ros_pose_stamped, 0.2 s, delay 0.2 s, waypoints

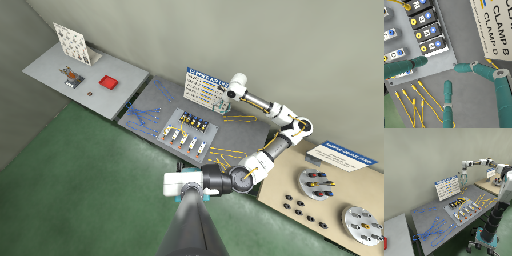R 504 -229 274, -3 17 -98, 18 -97 -17, 45, tips 0 -47 200, 17 10 200, -17 10 200. Base. Head -2 69. Camera 32 -11 1138, 36 -1 -93, -4 -100 0
pose: {position: {x: 0.5035, y: -0.2289, z: 0.2735}, orientation: {x: -0.992, y: -0.093, z: 0.008, w: 0.087}}
gripper: {position: 0.0447}
thumb: {thumb_x: 0.0000, thumb_y: -0.0467, thumb_z: 0.2001}
index: {index_x: 0.0168, index_y: 0.0100, index_z: 0.2000}
middle: {middle_x: -0.0173, middle_y: 0.0100, middle_z: 0.1997}
base: {forward: 0.0000, left: 0.0000, turn_left: 0.000}
head: {pan: -0.037, tilt: 1.200}

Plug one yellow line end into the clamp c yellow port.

pose: {position: {x: 0.5162, y: -0.2919, z: 0.2713}, orientation: {x: -0.994, y: 0.007, z: 0.001, w: 0.106}}
gripper: {position: 0.0444}
thumb: {thumb_x: 0.0000, thumb_y: -0.0469, thumb_z: 0.2001}
index: {index_x: 0.0168, index_y: 0.0102, index_z: 0.2000}
middle: {middle_x: -0.0171, middle_y: 0.0100, middle_z: 0.1996}
base: {forward: 0.0000, left: -0.0005, turn_left: 0.000}
